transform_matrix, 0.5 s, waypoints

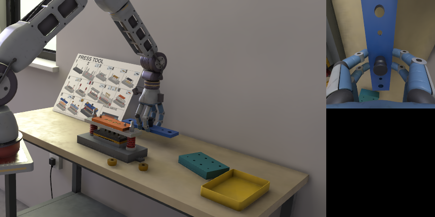R 861 131 864, 1 0 -100, 88 47 0, 49, tips 19 -33 146, 18 32 146, -18 32 146, -18 -33 146. Camera 214 -1160 1308, 46 85 -25, 89 -46 8
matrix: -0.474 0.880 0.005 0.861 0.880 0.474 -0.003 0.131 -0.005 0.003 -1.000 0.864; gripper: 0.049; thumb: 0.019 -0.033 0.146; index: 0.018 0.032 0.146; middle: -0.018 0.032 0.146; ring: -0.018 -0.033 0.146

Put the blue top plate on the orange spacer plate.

matrix: -0.420 0.908 0.002 0.726 0.908 0.420 -0.007 0.095 -0.007 -0.001 -1.000 0.963; gripper: 0.034; thumb: 0.019 -0.002 0.134; index: 0.018 -0.011 0.127; middle: -0.018 -0.013 0.126; ring: -0.018 0.011 0.127
